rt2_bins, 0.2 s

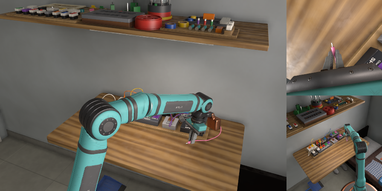R 721 -205 47, -12 7 -99, 48 88 0, 9. Base. Camera -248 -594 864, 71 52 -48, 59 -81 1

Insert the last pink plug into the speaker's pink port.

0 133 125 142 126 123 120 237 128 128 128
